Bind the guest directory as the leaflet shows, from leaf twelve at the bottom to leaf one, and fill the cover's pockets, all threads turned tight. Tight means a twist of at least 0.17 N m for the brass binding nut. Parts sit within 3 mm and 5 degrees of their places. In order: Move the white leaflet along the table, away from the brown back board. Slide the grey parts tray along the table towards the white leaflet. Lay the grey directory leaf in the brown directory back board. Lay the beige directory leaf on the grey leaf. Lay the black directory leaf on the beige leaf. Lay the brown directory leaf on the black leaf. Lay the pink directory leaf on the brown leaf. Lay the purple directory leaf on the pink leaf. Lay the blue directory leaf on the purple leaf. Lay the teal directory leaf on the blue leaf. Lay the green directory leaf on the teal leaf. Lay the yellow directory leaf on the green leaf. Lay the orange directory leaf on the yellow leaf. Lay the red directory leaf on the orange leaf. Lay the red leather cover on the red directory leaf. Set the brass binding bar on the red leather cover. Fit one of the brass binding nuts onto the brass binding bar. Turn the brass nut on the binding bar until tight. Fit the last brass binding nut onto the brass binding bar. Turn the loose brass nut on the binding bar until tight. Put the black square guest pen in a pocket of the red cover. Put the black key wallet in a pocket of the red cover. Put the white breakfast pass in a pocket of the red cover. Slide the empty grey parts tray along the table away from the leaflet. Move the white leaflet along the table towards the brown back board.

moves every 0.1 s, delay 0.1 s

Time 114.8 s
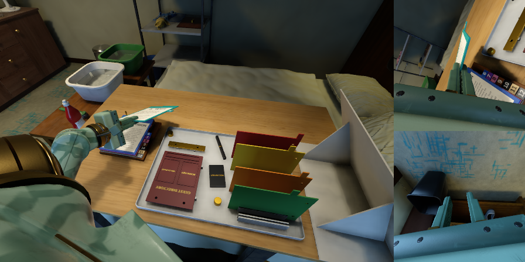C546 R580730151538591482504518598030e546609153 L446607368545530584513591460002e418609253 E539546

L471517490516487512500
L471520489514488510500
L475521490510491508500e503493480
L480520492506494505500e495493487
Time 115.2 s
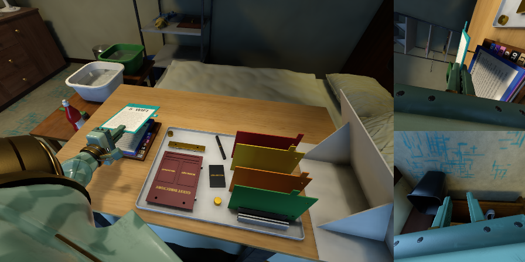C546 R580730151538591482504518598030e546609153 L433616363523515596501599484002e429609238 E539546

L486515495504497503500e494495493
L491509497502498502500e497497497
L496504498
hold
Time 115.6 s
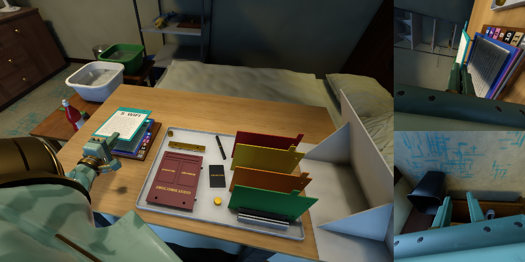C546 R580730151538591482504518598030e546609153 L429621361518512597498599488002e427607236 E539546

hold
hold
L500499500501500500500
hold
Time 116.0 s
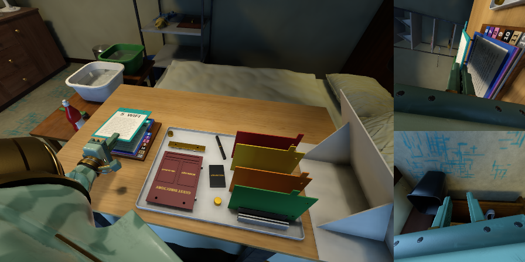C546 R580730151538591482504518598030e546609154 L429621361519512597498599488002e427607236 E539546

L500500500
hold
L501501500
L501502500500501501500
